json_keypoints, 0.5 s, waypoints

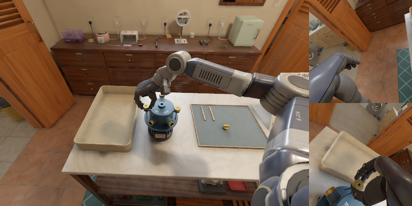R 519 -57 208, 0 0 -100, 39 92 0, 19, tips 14 27 124, 24 61 126, 6 62 126, -10 43 55, -22 42 51. L 378 441 308, 0 0 -100, -94 -35 0, 96, tips 15 12 123, 21 -106 124, 4 -106 125, -13 -107 122, -28 -104 102. Base. Head -12 45. Camera 100 -4 641, 70 -15 -70, -21 -98 1
{"right": {"points": [519.4, -57.0, 328.4, 511.7, -75.5, 208.4, 527.2, -39.3, 208.3], "thumb": [13.9, 27.3, 124.3], "index": [24.2, 61.2, 125.5], "middle": [5.6, 62.2, 125.6], "ring": [-10.1, 43.3, 55.5], "little": [-22.1, 42.1, 50.7]}, "left": {"points": [377.3, 440.5, 428.2, 323.4, 420.7, 308.0, 432.2, 461.0, 308.5], "thumb": [15.0, 12.0, 123.1], "index": [21.1, -105.7, 124.2], "middle": [4.0, -106.2, 125.3], "ring": [-12.5, -106.9, 121.5], "little": [-28.1, -104.4, 102.2]}, "base": [0.0, 0.0, 0.000], "head": [-0.207, 0.787]}

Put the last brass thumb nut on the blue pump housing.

{"right": {"points": [520.1, -57.5, 327.7, 508.6, -62.1, 207.7, 531.3, -52.3, 207.7], "thumb": [15.7, 39.3, 120.8], "index": [23.0, 55.7, 123.4], "middle": [5.5, 54.8, 122.7], "ring": [-10.3, 43.6, 55.3], "little": [-21.7, 42.1, 50.7]}, "left": {"points": [377.7, 440.6, 427.7, 323.8, 420.9, 307.4, 432.5, 461.2, 308.0]}, "base": [-0.1, 0.0, 0.000]}
